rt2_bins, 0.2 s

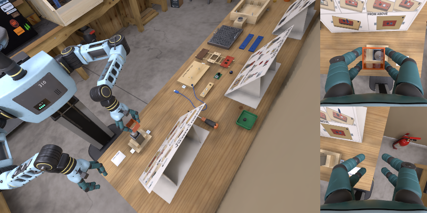R 592 -95 193, 40 11 -91, 26 -97 0, 36, tips 19 -26 131, 19 26 131, -19 26 131, -19 -26 131. L 531 172 192, 40 3 -91, 5 -100 -1, 40, tips 19 28 131, 19 -28 131, -19 -29 131, -19 28 131. Base. Camera 963 65 861, -47 33 -82, 76 63 -18

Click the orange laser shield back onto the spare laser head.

0 128 128 128 128 128 128 173 128 128 128 128 128 128 128 128 128 128 128 128 128 122 124 128 128 127 196 128 128 128 128 128 128 128 128 128 128 128 128 128 128 128
